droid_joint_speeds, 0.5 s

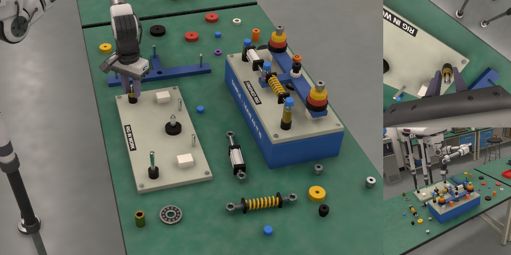R joints -28 98 91 134 85 83 45, 512 -218 855, 0 0 -100, -50 87 0, 28. Torso joints 586. Base. Camera 58 -1385 1837, 36 64 -67, 87 -50 -1

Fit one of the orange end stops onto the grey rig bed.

[0.00, 0.00, 0.00, 0.01, 0.00, 0.00, 0.00, 0.68, 0.000, 0.000, 0.000, 0.000]
